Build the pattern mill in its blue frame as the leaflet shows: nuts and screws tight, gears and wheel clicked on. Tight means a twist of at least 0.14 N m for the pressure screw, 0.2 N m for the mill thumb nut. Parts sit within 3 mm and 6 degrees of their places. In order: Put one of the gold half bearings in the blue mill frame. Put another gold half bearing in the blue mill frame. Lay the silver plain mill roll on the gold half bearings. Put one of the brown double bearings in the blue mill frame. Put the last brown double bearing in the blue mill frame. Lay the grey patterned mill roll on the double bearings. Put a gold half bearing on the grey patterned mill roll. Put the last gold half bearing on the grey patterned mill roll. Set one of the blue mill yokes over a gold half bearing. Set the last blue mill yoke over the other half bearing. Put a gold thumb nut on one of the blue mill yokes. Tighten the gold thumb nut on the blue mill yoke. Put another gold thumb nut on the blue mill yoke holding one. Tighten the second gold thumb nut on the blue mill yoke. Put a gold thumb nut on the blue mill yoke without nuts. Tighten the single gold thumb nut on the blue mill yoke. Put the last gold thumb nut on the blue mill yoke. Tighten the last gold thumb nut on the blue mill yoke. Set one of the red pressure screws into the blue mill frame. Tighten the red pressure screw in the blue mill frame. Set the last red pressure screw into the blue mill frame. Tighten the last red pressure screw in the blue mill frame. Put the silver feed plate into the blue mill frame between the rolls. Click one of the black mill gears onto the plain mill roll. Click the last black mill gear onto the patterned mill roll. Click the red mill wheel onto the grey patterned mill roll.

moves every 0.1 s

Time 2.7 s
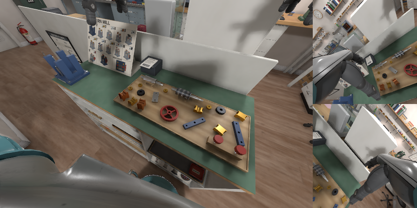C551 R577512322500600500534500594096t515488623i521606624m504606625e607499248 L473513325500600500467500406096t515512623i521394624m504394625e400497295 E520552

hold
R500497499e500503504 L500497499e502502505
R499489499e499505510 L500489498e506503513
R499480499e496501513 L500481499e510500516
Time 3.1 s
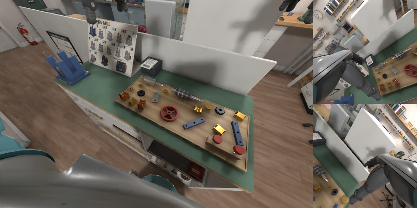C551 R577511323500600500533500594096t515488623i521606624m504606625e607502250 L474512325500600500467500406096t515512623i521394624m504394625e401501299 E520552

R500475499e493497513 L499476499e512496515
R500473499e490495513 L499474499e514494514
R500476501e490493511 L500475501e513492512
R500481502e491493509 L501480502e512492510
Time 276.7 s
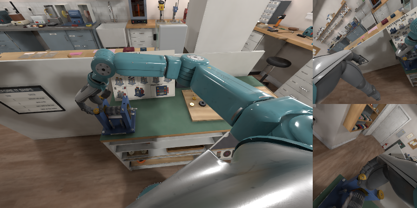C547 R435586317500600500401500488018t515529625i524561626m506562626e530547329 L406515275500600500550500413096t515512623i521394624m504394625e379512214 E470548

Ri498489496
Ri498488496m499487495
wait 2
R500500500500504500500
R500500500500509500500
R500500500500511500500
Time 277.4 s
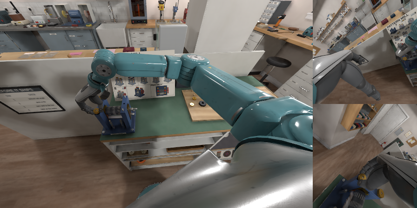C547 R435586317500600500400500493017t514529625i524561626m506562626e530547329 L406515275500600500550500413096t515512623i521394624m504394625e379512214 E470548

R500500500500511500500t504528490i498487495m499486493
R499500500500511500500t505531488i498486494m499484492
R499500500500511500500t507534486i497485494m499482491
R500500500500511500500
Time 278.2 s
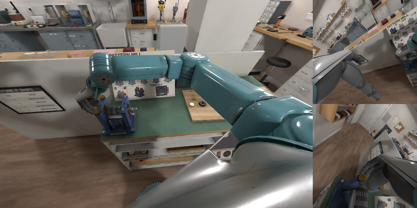C547 R435587317500600500402500520016t510530624i524559625m506563626e530545329 L406515275500600500550500413096t515512623i521394624m504394625e379512214 E470548

R500500501500505500500
R500499502500505500500
R500499501500504500500
R500500501500504500500
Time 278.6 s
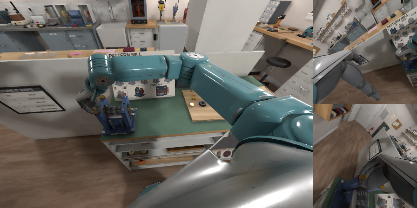C547 R435587316500600500403500525016t515530625i524558625m506563626e529545329 L406515275500600500550500413096t515512623i521394624m504394625e379512214 E470548

R500500502500504500500
R500499502500504500500
R500499502500504500500
R500500502500505500500i498489496m499480491
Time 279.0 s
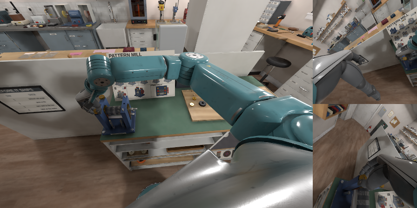C547 R435587316499600500405500530016t514530625i524557624m506563626e529545329 L406515275500600500550500413096t515512623i521394624m504394625e379512214 E470548

R500500502500505500500
R500500500500500500500
hold
hold
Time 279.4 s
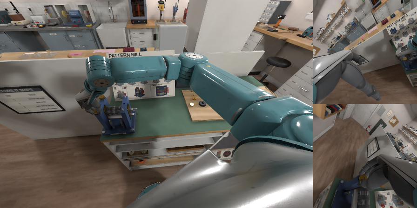C547 R435587316499600500405499531015t514530625i524557625m506563626e529545329 L406515275500600500550500413096t515512623i521394624m504394625e379512214 E470548

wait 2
Rt508531487i497491496m500482491
Rt504514496i499496499m500491497
Rt500499500i501500500m499500500
Rt500499500i500501500m499501500
Rt500499500i500501500m499501500
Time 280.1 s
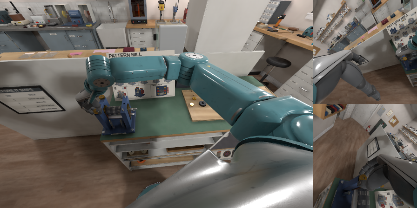C547 R435587316499600500405500531020t513527625i524558625m506565627e529545329 L406515275500600500550500413096t515512623i521394624m504394625e379512214 E470548

Rt500499500i500502500m500502500
Rt501497500i500504500m500504500
Rt501493499i500512500m500508499
Rt501495499i499511500m501504499
R500500500t501498500
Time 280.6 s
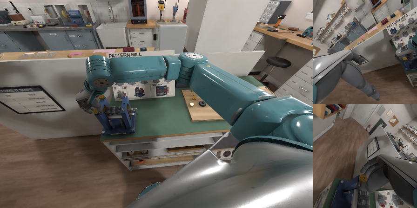C547 R435587316499600500405500531034t514522624i524569625m506572626e529545329 L406515275500600500550500413096t515512623i521394624m504394625e379512214 E470548

Ri500502500
hold
hold
Rt500501500
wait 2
R500490500t500499500i500501501m500501500
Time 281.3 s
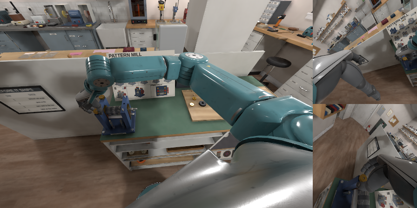C547 R435587316499600500405500531034t515523625i524571625m507571626e529545329 L406515275500600500550500413096t515512623i521394624m504394625e379512214 E470548

R503480501
R518474506500501500500i500501500
R536476513500503500500t500499500
R552486519500508500500
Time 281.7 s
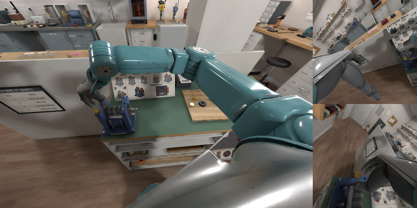C547 R442578319499600500406499533036t515522625i524572625m507572626e536541331 L406515275500600500550500413096t515512623i521394624m504394625e379513214 E470548

R561497522500512499500e558496508
R564502523500514499500e562498503
R565504523500515499500e561500497
R565506522499516499500e562502492
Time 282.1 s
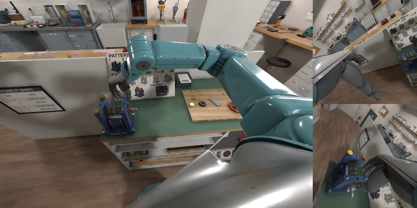C547 R468577328499600500414499550036t515521625i524572625m507572626e560541332 L406515275500600500550500413096t515512623i521394624m504394625e379513213 E470548

R564510522499515499500e562503487
R563513523500515499500e561503481
R563516523500515499500
R563517521500515499500
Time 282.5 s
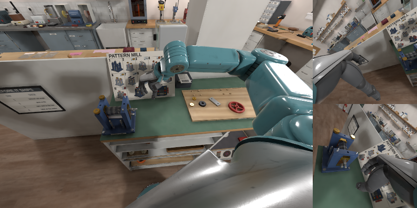C548 R494582338499600500427499568036t515521625i524572625m507572626e586542325 L406515275500600500550500413096t515512623i521394624m504394625e379513213 E470548

R562518521500515499500
R561518522500515499500
R561519523500515500500
R562518522500515500500
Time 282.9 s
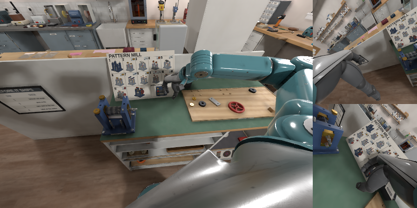C547 R520590347499600500443500582036t515521625i524572625m507572626e606542310 L406515275500600500550500413096t515512623i521394624m504394625e379513213 E470548

R561518521500515499500
R555516519500513499500
R547514517500511499500
R534511512500509500500
